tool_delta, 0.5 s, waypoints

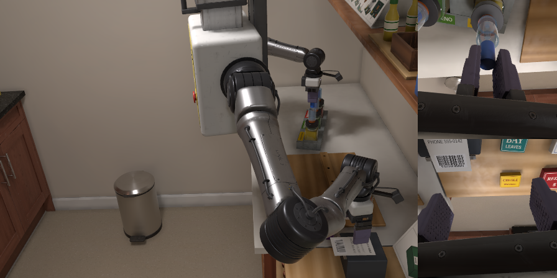R 315 795 895, 0 100 0, 8 0 -100, 94. L 372 791 1691, 0 100 0, -32 0 -95, 18. Base. Camera 1861, -4 49 87, 100 8 0

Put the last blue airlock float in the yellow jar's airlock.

L501500507500500500497 B500500500
